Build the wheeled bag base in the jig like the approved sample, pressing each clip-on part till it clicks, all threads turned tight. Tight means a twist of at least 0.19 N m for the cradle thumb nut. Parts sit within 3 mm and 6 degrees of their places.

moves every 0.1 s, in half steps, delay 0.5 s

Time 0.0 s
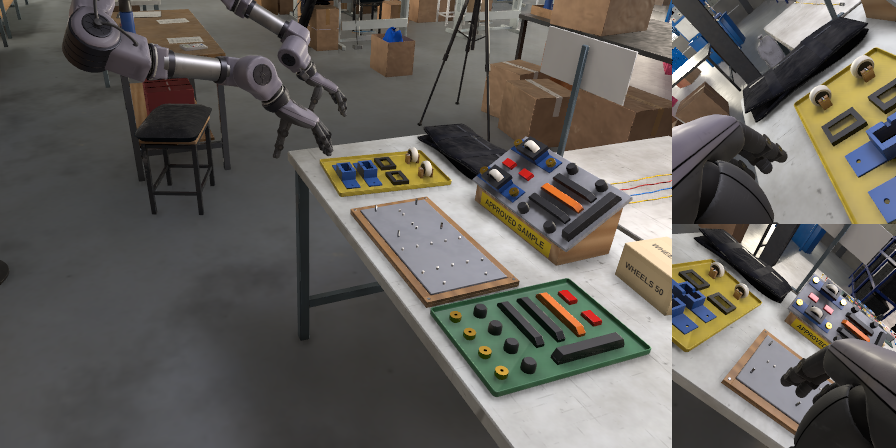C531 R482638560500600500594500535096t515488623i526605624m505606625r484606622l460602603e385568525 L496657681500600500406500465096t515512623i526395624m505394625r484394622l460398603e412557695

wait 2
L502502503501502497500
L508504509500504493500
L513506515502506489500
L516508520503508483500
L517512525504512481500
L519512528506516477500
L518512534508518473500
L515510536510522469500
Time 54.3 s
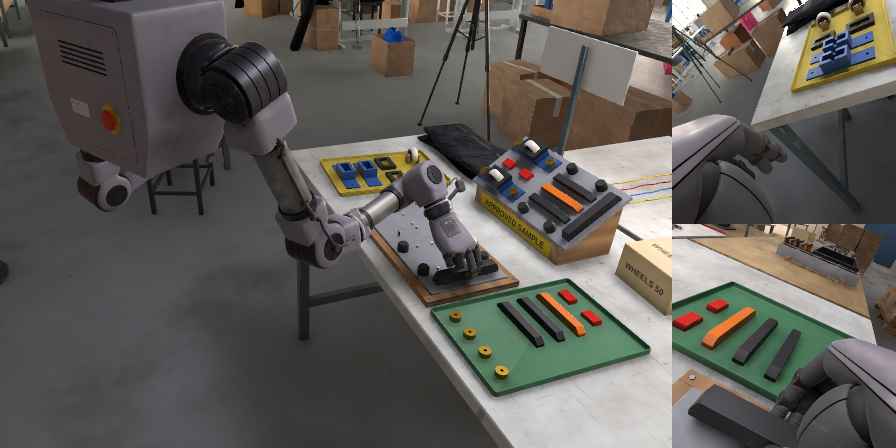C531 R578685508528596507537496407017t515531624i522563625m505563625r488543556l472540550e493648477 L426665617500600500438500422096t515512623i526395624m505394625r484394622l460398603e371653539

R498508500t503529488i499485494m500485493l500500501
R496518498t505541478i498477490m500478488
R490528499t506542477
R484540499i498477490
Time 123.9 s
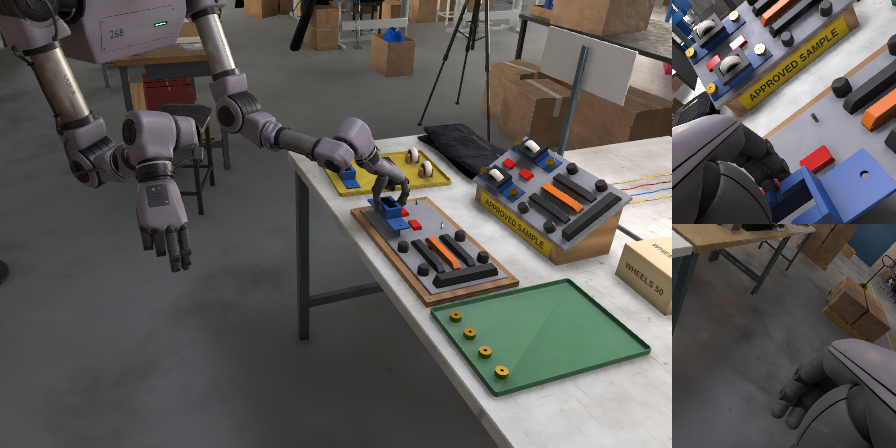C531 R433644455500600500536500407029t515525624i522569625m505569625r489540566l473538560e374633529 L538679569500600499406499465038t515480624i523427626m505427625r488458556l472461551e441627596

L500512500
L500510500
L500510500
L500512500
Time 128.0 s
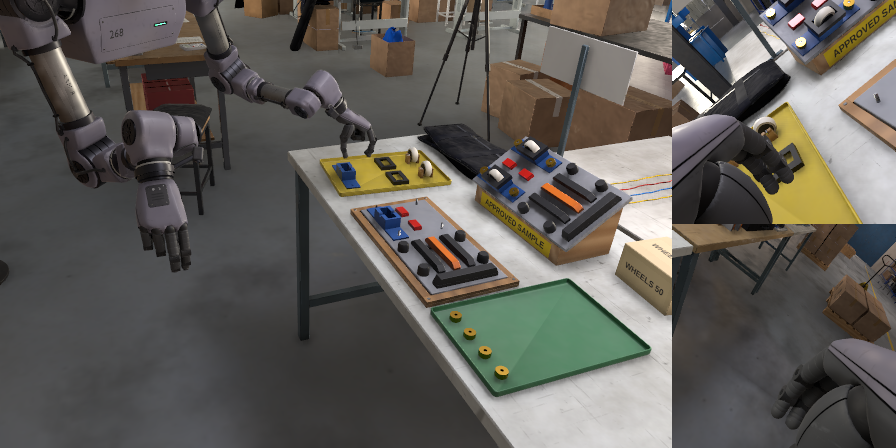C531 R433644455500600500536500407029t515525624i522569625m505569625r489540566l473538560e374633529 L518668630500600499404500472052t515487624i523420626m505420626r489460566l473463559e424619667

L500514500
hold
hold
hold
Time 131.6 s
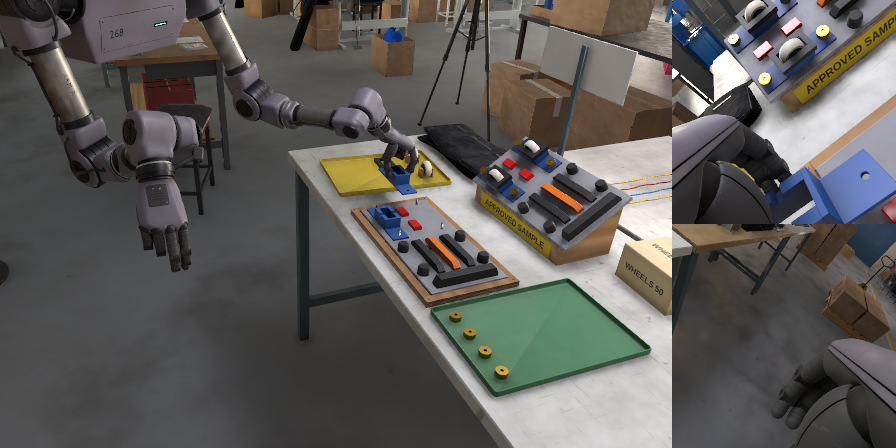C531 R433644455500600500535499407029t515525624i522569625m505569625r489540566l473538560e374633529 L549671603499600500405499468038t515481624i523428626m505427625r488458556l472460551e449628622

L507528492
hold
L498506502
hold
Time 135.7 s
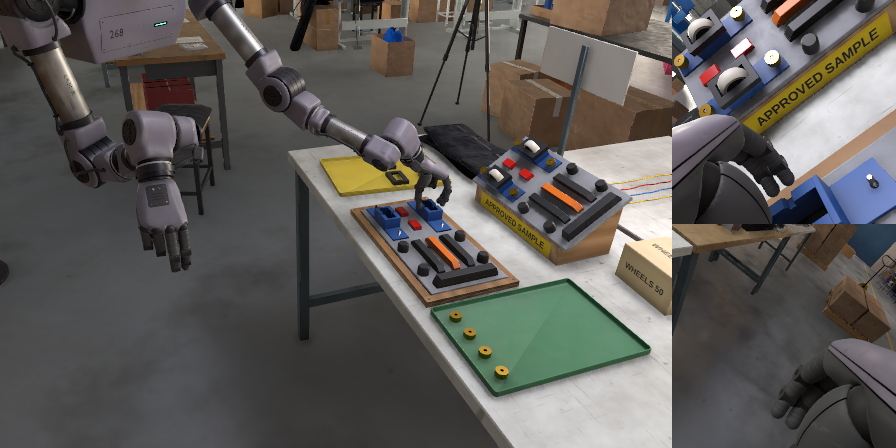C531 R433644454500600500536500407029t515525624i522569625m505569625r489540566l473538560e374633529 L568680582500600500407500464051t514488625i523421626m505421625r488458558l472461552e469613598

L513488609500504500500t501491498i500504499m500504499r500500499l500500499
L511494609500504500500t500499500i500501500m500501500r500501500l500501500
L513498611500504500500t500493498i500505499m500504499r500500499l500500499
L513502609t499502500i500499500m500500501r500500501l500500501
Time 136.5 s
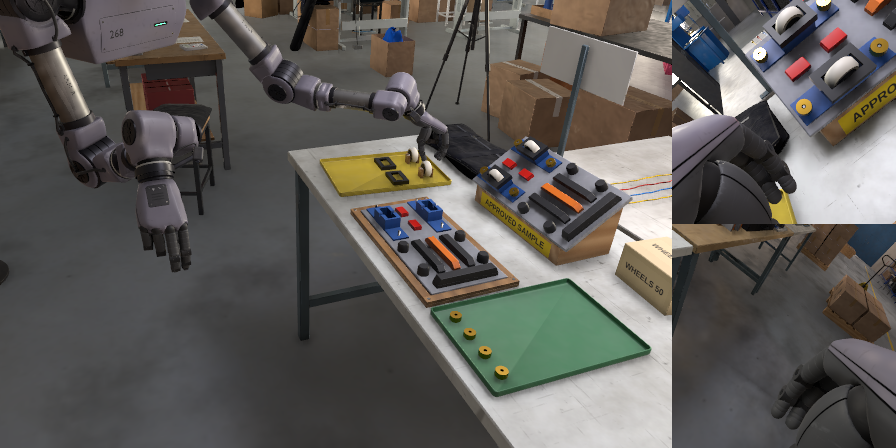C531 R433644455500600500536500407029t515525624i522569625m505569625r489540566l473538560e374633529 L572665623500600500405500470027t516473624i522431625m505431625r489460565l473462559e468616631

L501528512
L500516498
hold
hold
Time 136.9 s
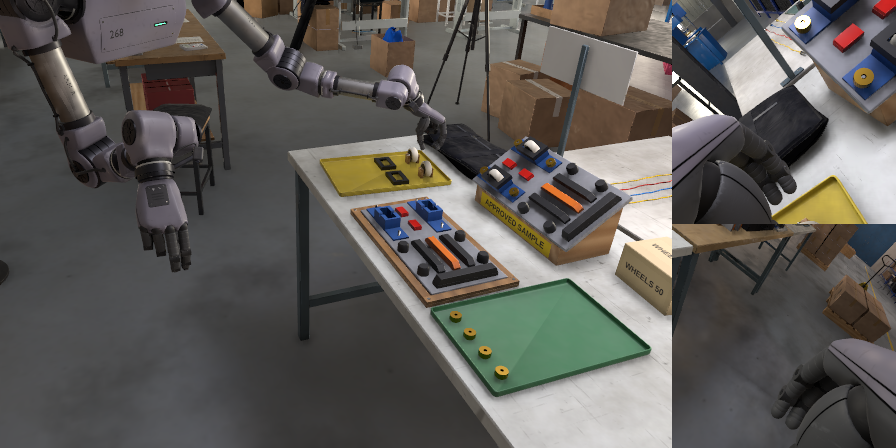C531 R433644455500600500536500407029t515525624i522569625m505569625r489540566l473538560e374633529 L574668646500600499404500473029t515475624i522431625m505431626r489460566l473462560e469611643

hold
L502520500
L504540502500502500500
L502546500
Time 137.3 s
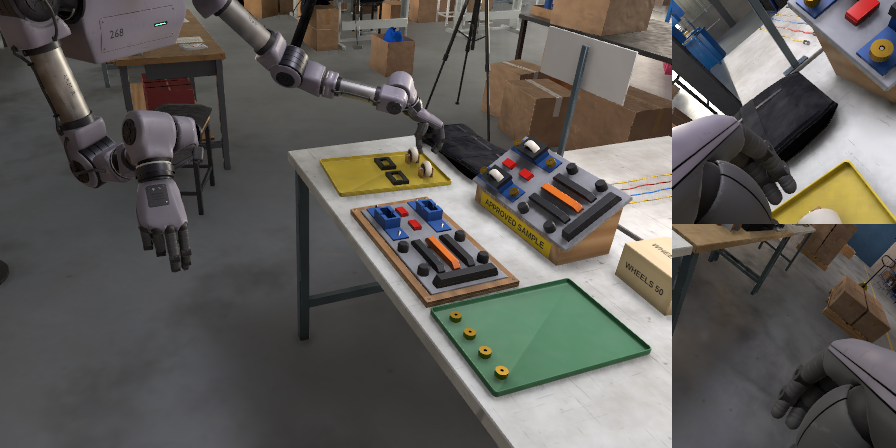C531 R433644454500600500536500407029t515525624i522569625m505569625r489540566l473538560e374633529 L575674651500600499404500473030t515476625i522431625m505431626r489460566l473462560e471610643

L500540500t500497500i500501500m500503500
L500530500t500494500i500504500m500506500
L500518498
L500508500t500495500i500504500m500506500
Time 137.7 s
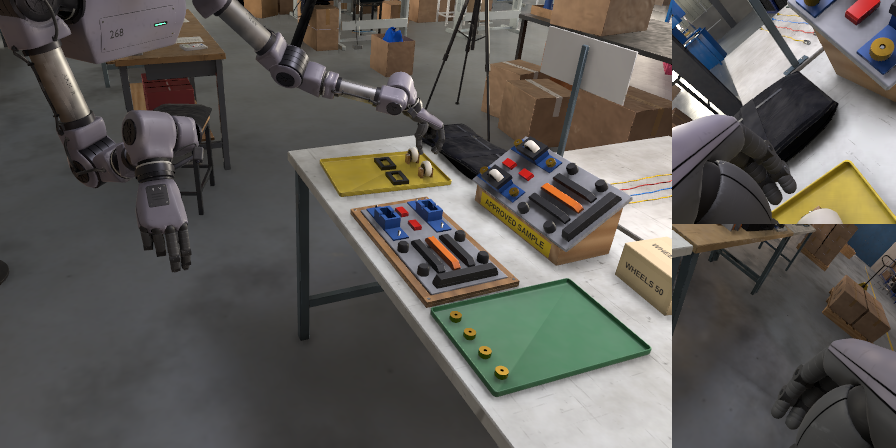C531 R433644455500600500536500407029t515525624i522569625m505569625r489540566l473538560e374633529 L575675651500600500404500473030t515476625i522431625m505431626r489460566l473462560e471610642

Lt500495500i500504500m500506500
Lt500500499i500504500m500501499
Lt500501500i500505500
Lt500494498i500501499m500505498
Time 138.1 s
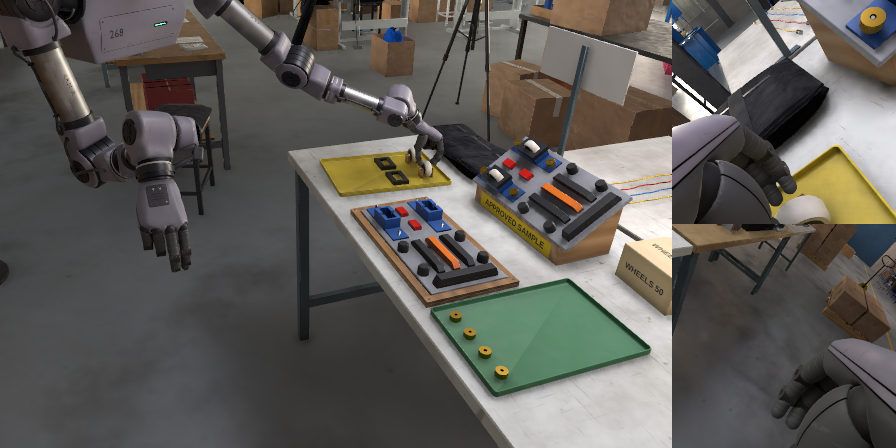C531 R433644455500600500536500407029t515525624i522569625m505569625r489540566l473538560e374633529 L575684651500600499404500474026t515474625i522432625m505433626r489460566l473462560e475608635

Lt501485497i500503499m500508498r500500498l500500498
L500498500t502478493i500506497m500511496r500500497
L500490500t502477492i499509497m500512495l500500497
L502478500t502479493r500500497
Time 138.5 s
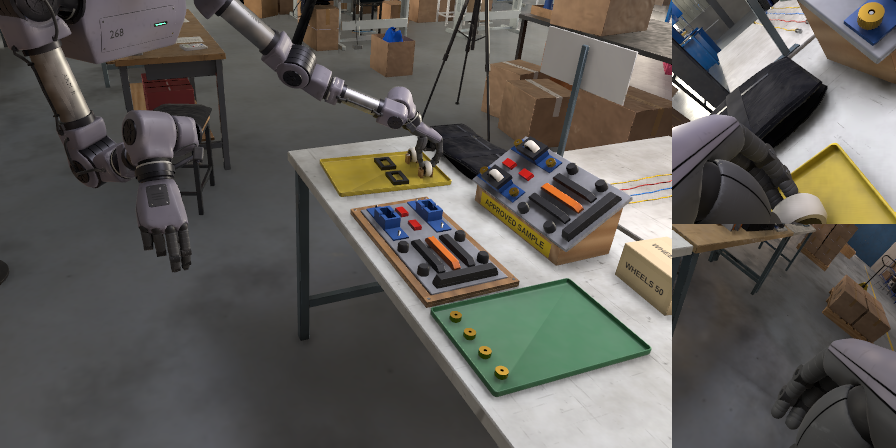C531 R433644455500600500536500407029t515525624i522569625m505569625r489540566l473538560e374633529 L575684651500600500404500474019t515471625i522436625m505437626r489460566l473462560e476608635

L502464500r500500497l500500498
L500454496l500500498
L496450472500498500500r500500497l500500498
L492450443
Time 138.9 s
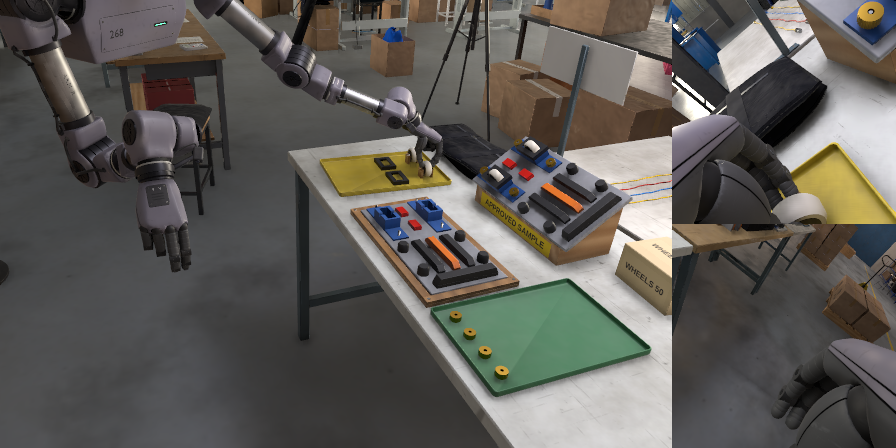C531 R433644455500600500536500407029t515525624i522569625m505569625r489540566l473538560e374633529 L575685651500600500404500474016t515469624i522437625m505438626r489460565l473462558e476608635

L489458419500496500500r500499497l500499498
L488466405
L488476399500498502500
L489480395500496502500m500513494r500499498l500499498
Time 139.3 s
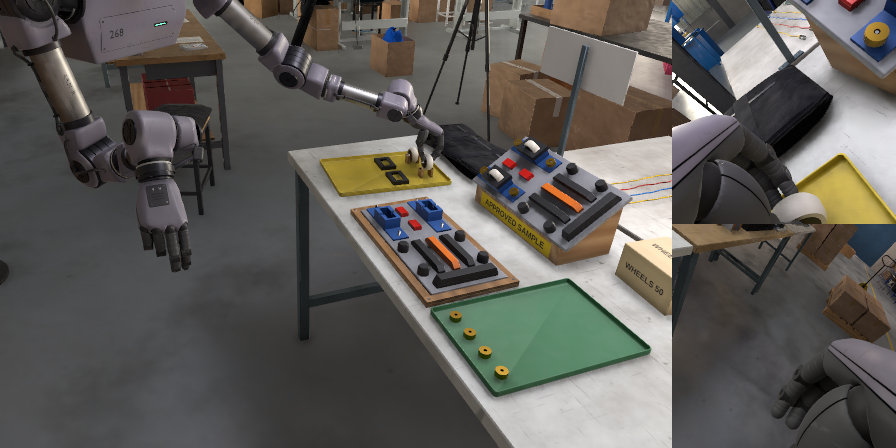C531 R433644455500600500536500407029t515525624i522569625m505569625r489540566l473538560e374633529 L575678651500600500404500474016t515469624i522437625m505438626r489460561l473462556e472610640

L489482395500496500500
L487486399500498500500
L487490397500498500500
L487494393500496500500r500499499l500499499
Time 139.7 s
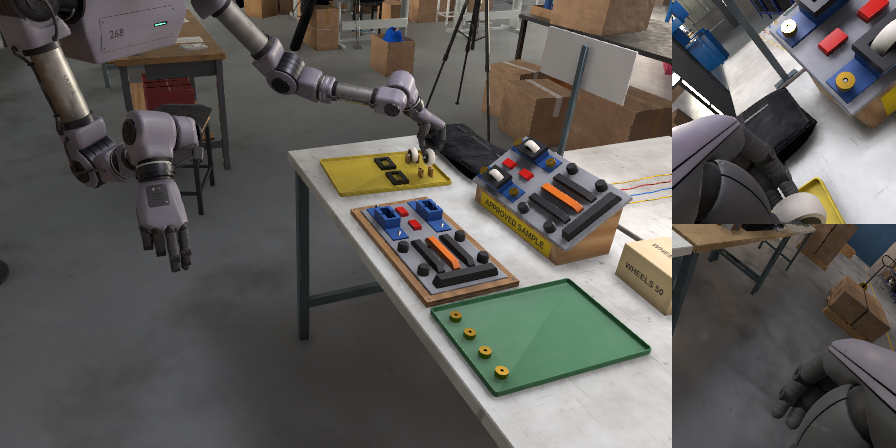C531 R433644455500600500535500407029t515525624i522569625m505569625r489540566l473538560e374633529 L573668635501600500404501471016t515469624i522437625m505438626r488459558l473462554e468614637

L489500397500496500500
L489506399
L488518411500498502500
L491528427500496500500
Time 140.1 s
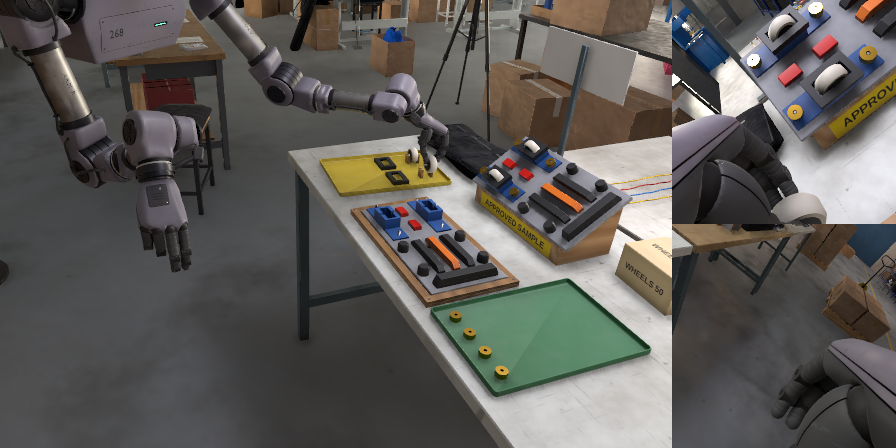C531 R433644455500600500536500407029t515525624i522569625m505569625r489540566l473538560e374633529 L571664613500600500405500469016t515469624i522437625m505438626r488458556l472461552e467617623

L495532460
L497528488
L500516500
hold
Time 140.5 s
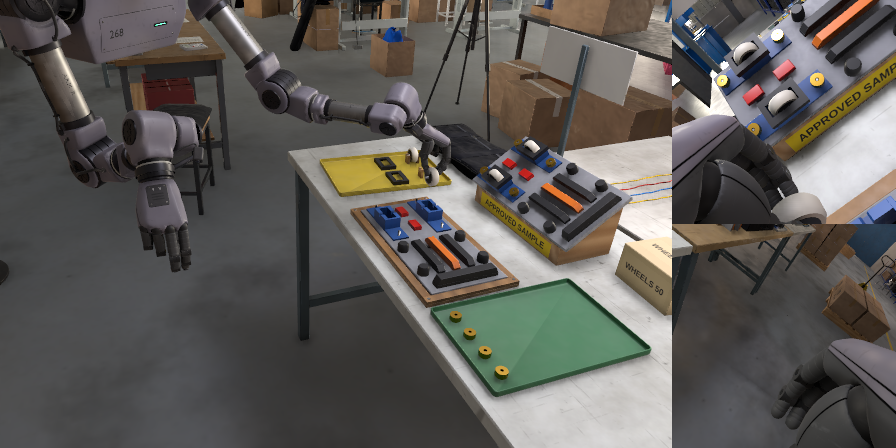C531 R433644455500600500535500407029t515525624i522569625m505569625r489540566l473538560e374633529 L568664591500600500406501466016t515469624i522437625m505438626r488457555l472460551e467617606

hold
hold
hold
L500504500500506500500
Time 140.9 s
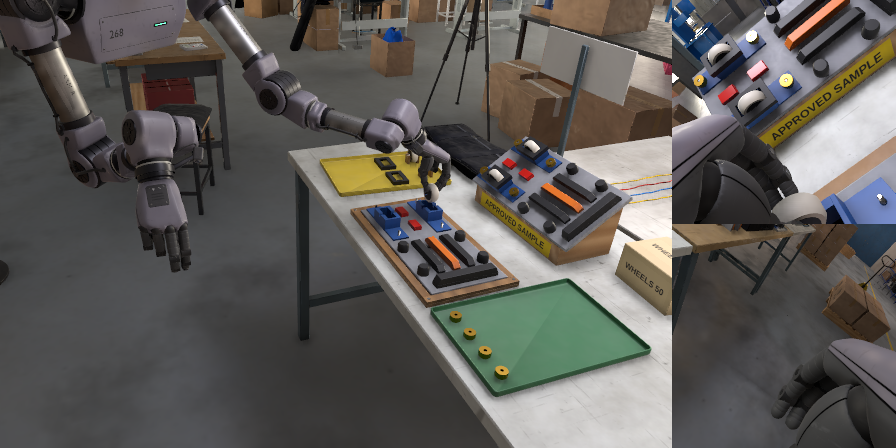C531 R433644455500600500536500407029t515525624i522569625m505569625r489540566l473538560e374633529 L567670580500600501406501465016t515469624i522437625m505438626r488457555l472460551e467615598

L500508500500510498500
L498510502
L500510500
L500510500
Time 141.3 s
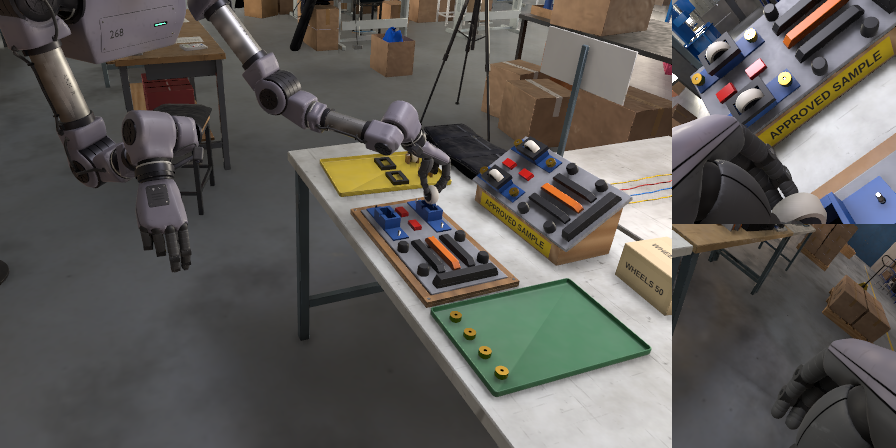C531 R433644455500600500536500407029t515525624i522569625m505569625r489540566l473538560e374633529 L567671580500600500406501465016t515469624i522437625m505438626r488457555l472460551e467614598

L500510500
L500512500
L500512500
L500510500
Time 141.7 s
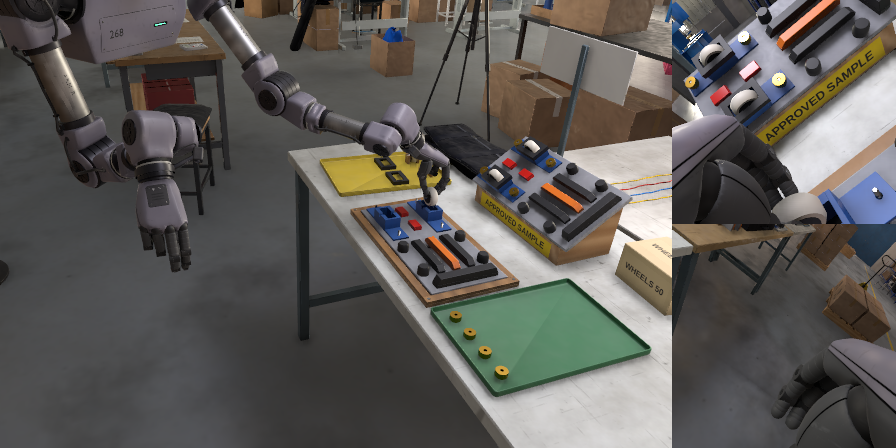C531 R433644455500600500536500407029t515525624i522569625m505569625r489540566l473538560e374633529 L567673580501600500405501469016t515469624i522437625m505438626r488457555l472460551e466615599

L500510500
L500512500
L500510498t503480494i499508498m500514494
L500510500
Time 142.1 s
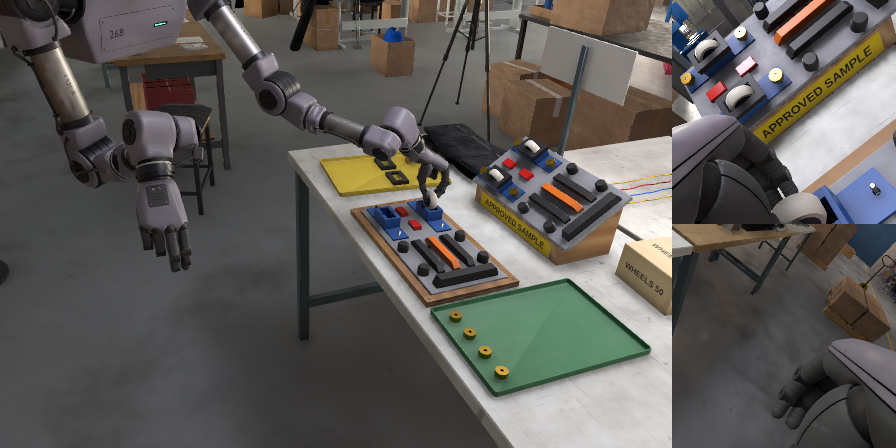C531 R433644455500600500536500407029t515525624i522569625m505569625r489540566l473538560e374633529 L567675580501600500405501469016t515469624i522437625m505438626r488457555l472460551e466615598

L500510500
L502512500
L500512500
L500512500
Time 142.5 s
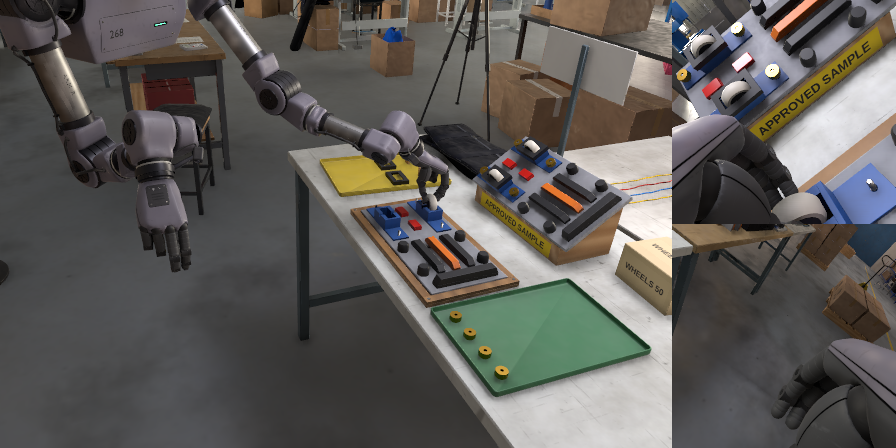C531 R433644455500600500536500407029t515525624i522569625m505569625r489540566l473538560e374633529 L567678580501600500405501469016t515469624i522437625m505438626r488457555l472460551e466615598

L498512500
L498500500
hold
hold
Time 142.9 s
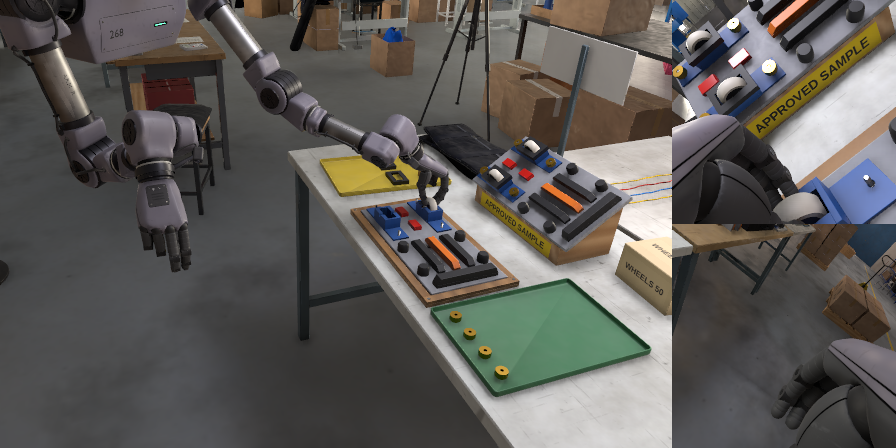C531 R433644455500600500536500407029t515525624i522569625m505569625r489540566l473538560e374633529 L567680580501600501405501469016t516469625i522437625m505439626r488457555l472460551e467614598

hold
Lt501479493
Lt500483495i500506498m500510495
L500502500t500494498i500502499m500504498
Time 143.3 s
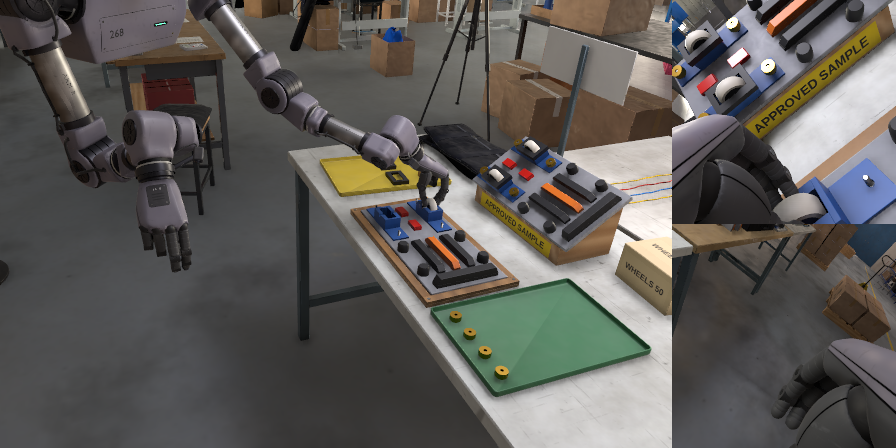C531 R433644455500600500536500407029t515525624i522569625m505569625r489540566l473538560e374633529 L567680580501600500405501469016t516469625i522437625m505439626r488457555l472460551e467614597

L500504500t501500500i500499500m500499500
Lt500501500
Li500499500m500499500
Lt500501500i500499500m500499500
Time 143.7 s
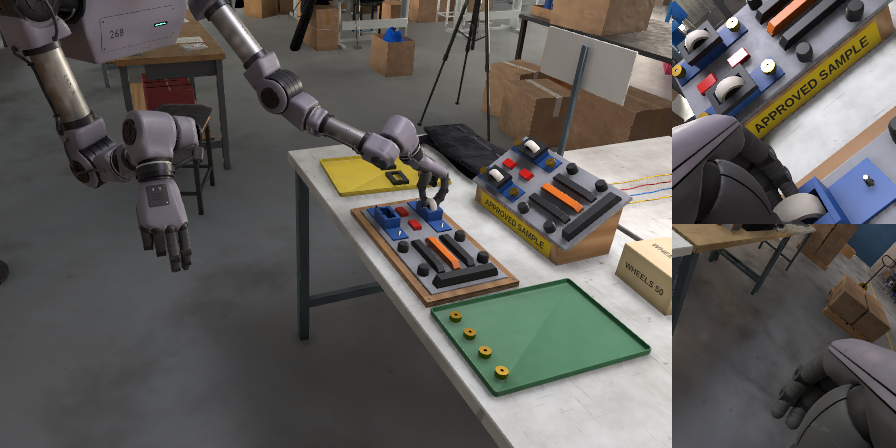C531 R433644455500600500536500407029t515525624i522569625m505569625r489540566l473538560e374633529 L567680580501600500405501469016t516469625i522437625m505439626r488457555l472460551e467614597

Lt500502500i500497500m500497500
L500490500t500506500i501494500m500493500r500501503l500501502
L500474504t500506499r500501505l501502505
L502458526t500503499i500497500r500501505l501503506
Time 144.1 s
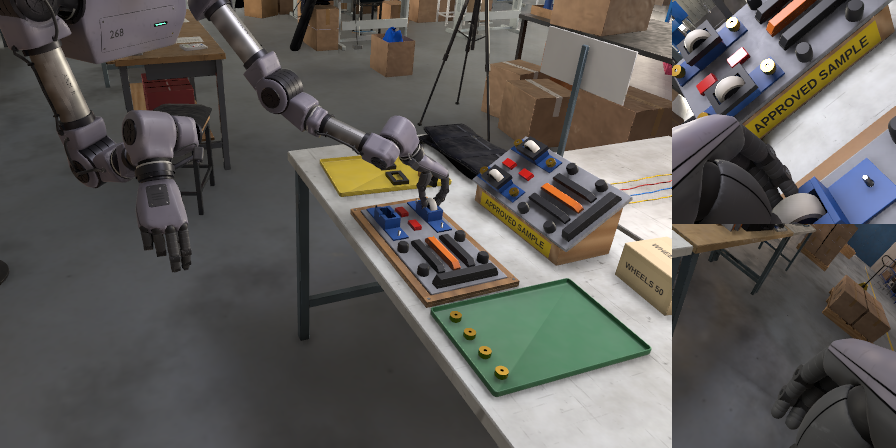C531 R433644455500600500536500407029t515525624i522569625m505569625r489540566l473538560e374633529 L567680580501600500405501469019t516471625i522436625m505438626r488457555l472460551e468614597

L502450556t500499500i500501501m500500499r500501505l500502505
L503456584500502500500t500499500i500501500m500500499r500501505l500500504
L502468600r500501505
L501476606r500501503
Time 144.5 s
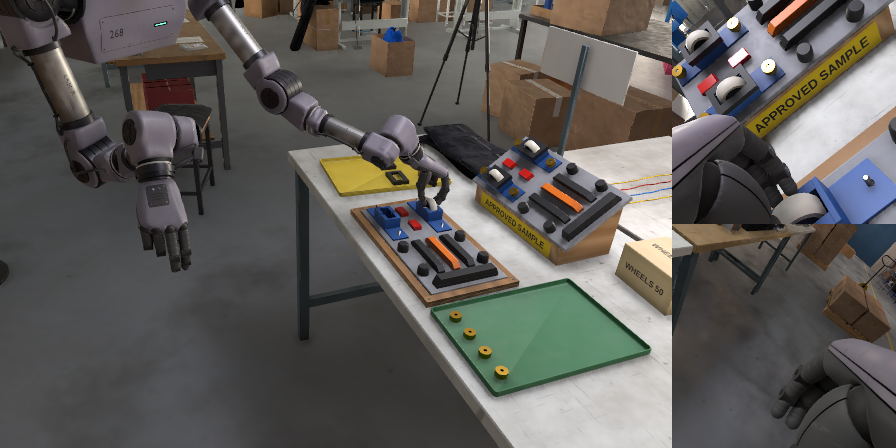C531 R433644455500600500536500407029t515525624i522569625m505569625r489540566l473538560e374633529 L567679580501600500405501469027t516475625i522432625m505433626r488458557l472460552e467614597

L501480606500502502500i500499500m500500501r500501502l500500501
L503486608
L503488610
L503490610500502500500
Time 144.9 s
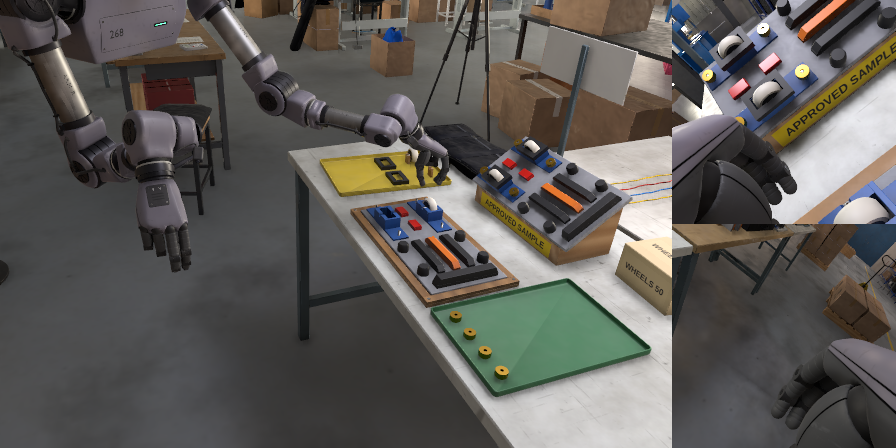C531 R433644455500600500536500407029t515525624i522569625m505569625r489540566l473538560e374633529 L567670594502600500405502470029t516476624i522431625m505431625r489459563l473462558e465618607

L503492610
L501496608
L501496606
L501498606500502500500
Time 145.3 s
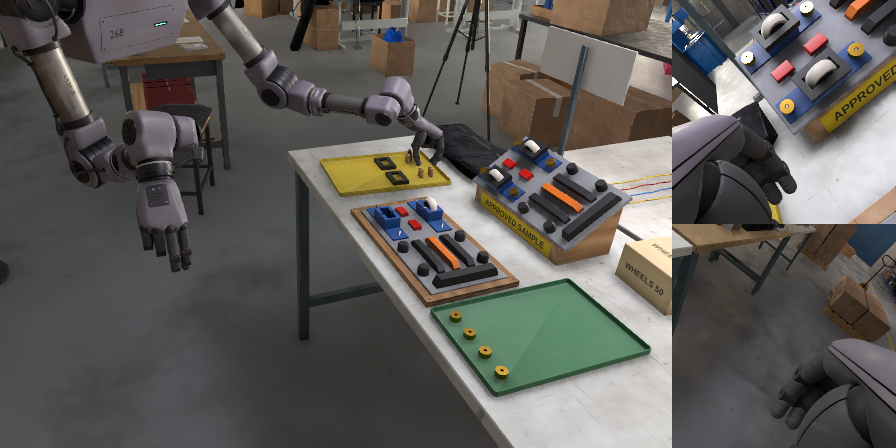C531 R433644455500600500536500407029t515525624i522569625m505569625r489540566l473538560e374633529 L567666617501600500404501471030t516476624i522431625m505431626r489460566l473462559e464619626

L503502608
L503506606
L501512604
L502524594
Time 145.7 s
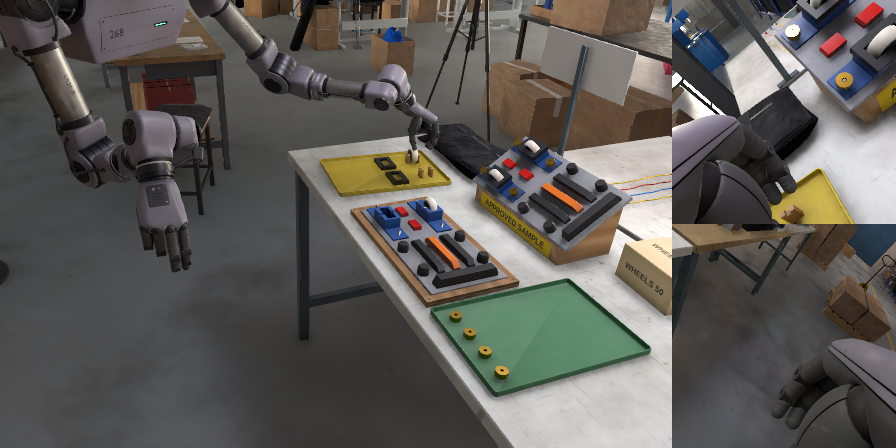C531 R433644455500600500536500407029t515525624i522569625m505569625r489540566l473538560e374633529 L568665641501600500404501472030t516476624i522431625m505431626r489460566l473462560e463615645

L501534576500502500500
L501534544
L501528516502500500500
L500518500
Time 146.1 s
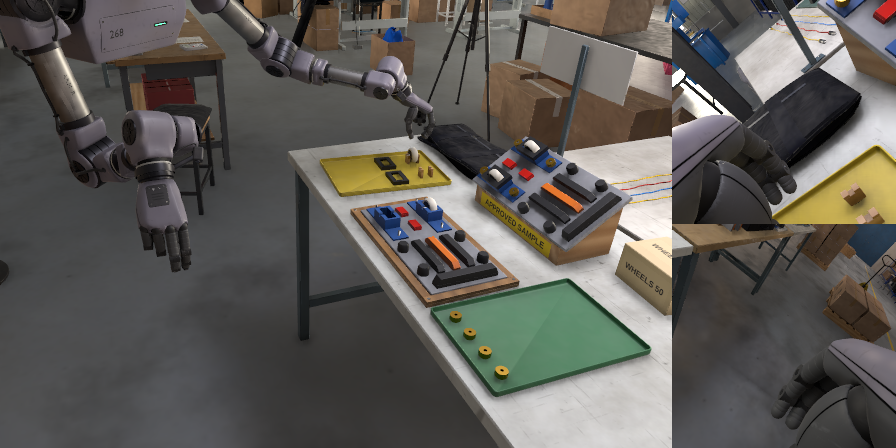C531 R433644455500600500536500407029t515525624i522569625m505569625r489540566l473538560e374633529 L568665664501600500404500473030t516476624i522431625m505431626r489460566l473462560e462608660

hold
hold
hold
L498520500
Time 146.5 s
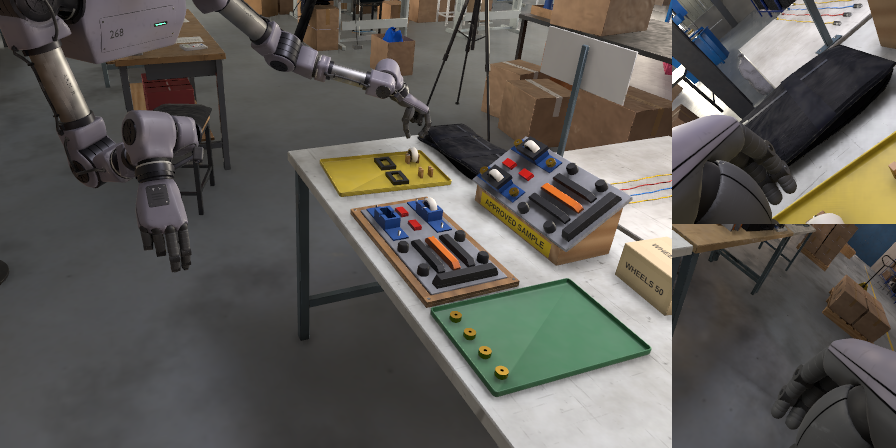C531 R433644455500600500536500407029t515525624i522569625m505569625r489540566l473538560e374633529 L568672678500600500404500474030t516476624i522431625m505431626r489460566l473462560e465604662

L498540500
L500546498
L500540500t499499500i500501500m500502500
L500528500500500500500t499495500i500505500m500506500
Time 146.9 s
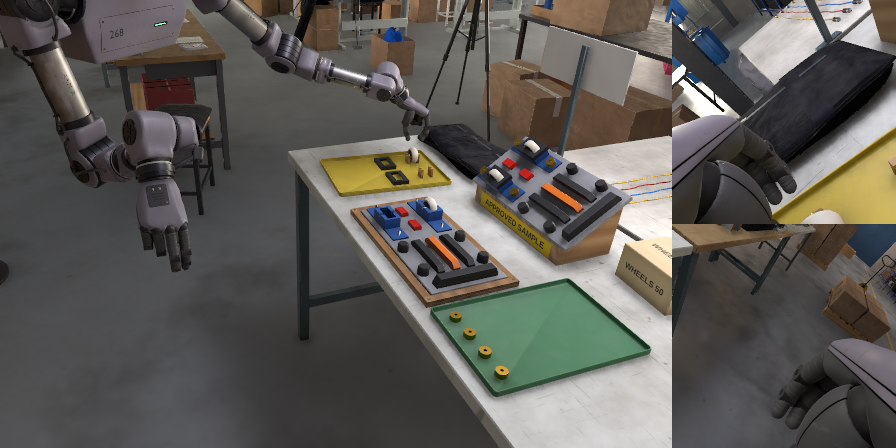C531 R433644455500600500536500407029t515525624i522569625m505569625r489540566l473538560e374633529 L568673678500600500404500473030t516476624i522431625m505431626r489460566l473462560e466605660

L500520500
Lt500496500i500505500m500506500
L500502500t500496500i500505500m500506499
Lt500496500i500505500m500506499
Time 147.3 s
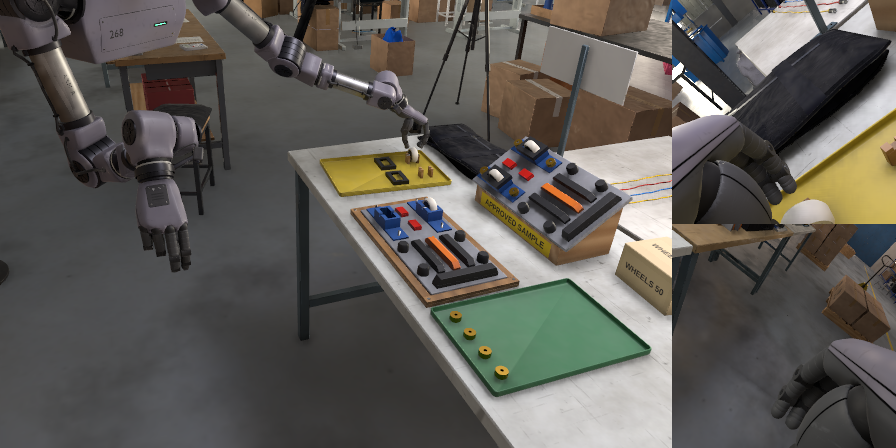C531 R433644455500600500536500407029t515525624i522569625m505569625r489540566l473538560e374633529 L568681678500600500404500473030t516476624i522431625m505431626r489460566l473462560e468606655

Lt500501500i500505500m500500499
Lt501493498i500503499m500504498r500500499l500500499
Lt502485496i500506498m500507497r500500497l500500497
Lt502478493i499508497m500511496
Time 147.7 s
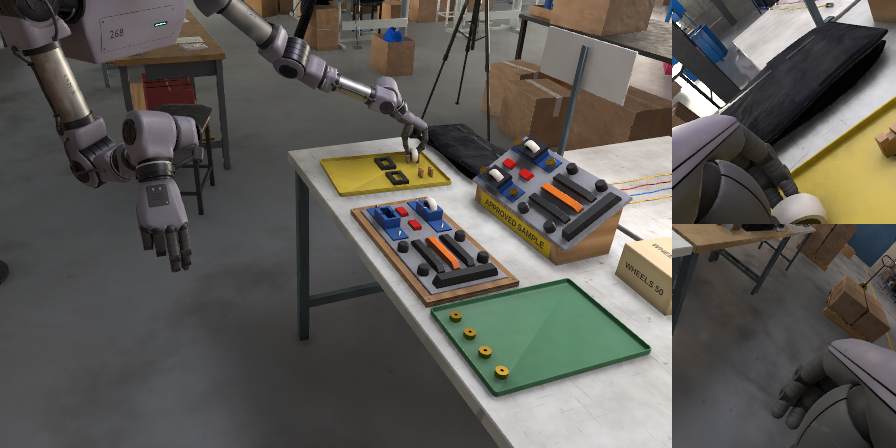C531 R433644455500600500536500407029t515525624i522569625m505569625r489540566l473538560e374633529 L568685678500600500404500473020t515472624i522436625m505437626r489460566l473462560e472606650

Lt502480494i499509497r500500497
L500494500t502480493i499510496m500512495r500500497l500500498
L500484500l500500498
L500470502i499510497r500500497l500500498
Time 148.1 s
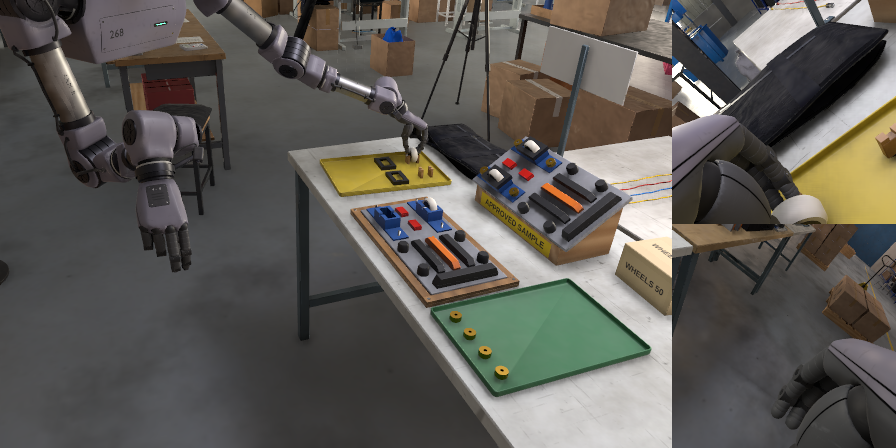C531 R433644455500600500536500407029t515525624i522569625m505569625r489540566l473538560e374633529 L568685678500600500404500473018t515471624i522438626m505438625r489460566l473462559e472606650

L500460502r500500497l500500498
L497454486
L489452459r500499497l500499498
L480458433
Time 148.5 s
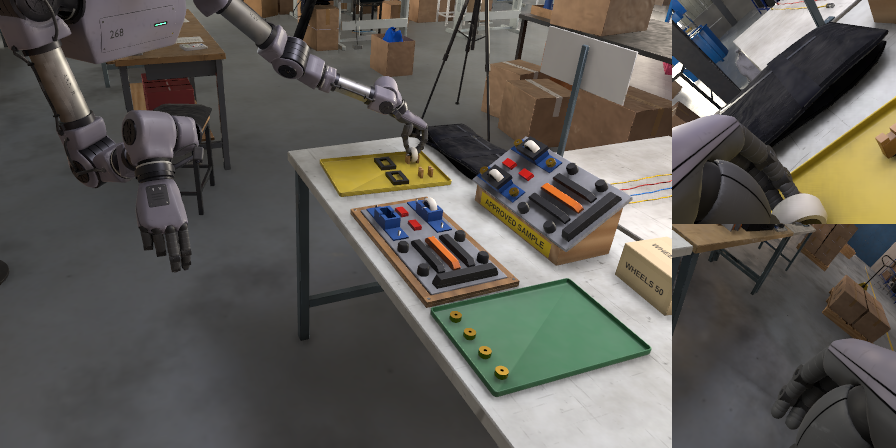C531 R433644455500600500536500407029t515525624i522569625m505569625r489540566l473538560e374633529 L568684678500600500404500473016t515470624i522438625m505439625r489460562l473462556e471606651

L475466416500498500500
L474476406m500511496r500499499l500499498
L472480402498498502500
L472484404498498502500
